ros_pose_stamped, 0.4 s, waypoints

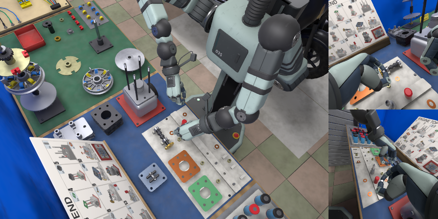R 362 14 112, -30 40 -87, 80 59 0, 0, tips 15 29 90, 16 46 92, 5 37 57, -8 35 51. L 447 85 89, -4 -50 -87, -100 9 0, 0, tips 15 -29 90, 16 -46 92, 6 -37 56, -8 -35 50. Base. Camera 744 301 880, -34 -35 -88, -76 64 4
right_pose: {position: {x: 0.3618, y: 0.0140, z: 0.1124}, orientation: {x: -0.435, y: -0.863, z: -0.116, w: 0.231}}
right_gripper: {position: 0.0000}
right_thumb: {thumb_x: 0.0146, thumb_y: 0.0291, thumb_z: 0.0901}
right_index: {index_x: 0.0155, index_y: 0.0464, index_z: 0.0917}
right_middle: {middle_x: 0.0050, middle_y: 0.0371, middle_z: 0.0565}
right_ring: {ring_x: -0.0082, ring_y: 0.0351, ring_z: 0.0505}
left_pose: {position: {x: 0.4470, y: 0.0851, z: 0.0889}, orientation: {x: 0.651, y: -0.714, z: 0.175, w: 0.190}}
left_gripper: {position: 0.0000}
left_thumb: {thumb_x: 0.0146, thumb_y: -0.0293, thumb_z: 0.0904}
left_index: {index_x: 0.0156, index_y: -0.0458, index_z: 0.0919}
left_middle: {middle_x: 0.0056, middle_y: -0.0370, middle_z: 0.0561}
left_ring: {ring_x: -0.0084, ring_y: -0.0348, ring_z: 0.0502}
base: {forward: 0.0000, left: 0.0000, turn_left: 0.000}

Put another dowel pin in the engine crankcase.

right_pose: {position: {x: 0.3448, y: -0.1319, z: 0.1329}, orientation: {x: -0.408, y: -0.876, z: -0.110, w: 0.233}}
right_gripper: {position: 0.0004}
right_thumb: {thumb_x: 0.0146, thumb_y: 0.0321, thumb_z: 0.0891}
right_index: {index_x: 0.0166, index_y: 0.0435, index_z: 0.0900}
right_middle: {middle_x: 0.0049, middle_y: 0.0373, middle_z: 0.0559}
right_ring: {ring_x: -0.0082, ring_y: 0.0351, ring_z: 0.0506}
left_pose: {position: {x: 0.4681, y: -0.0496, z: 0.1234}, orientation: {x: 0.644, y: -0.719, z: 0.175, w: 0.194}}
left_thumb: {thumb_x: 0.0152, thumb_y: -0.0316, thumb_z: 0.0891}
left_index: {index_x: 0.0166, index_y: -0.0423, index_z: 0.0904}
left_middle: {middle_x: 0.0056, middle_y: -0.0370, middle_z: 0.0567}
left_ring: {ring_x: -0.0084, ring_y: -0.0348, ring_z: 0.0501}
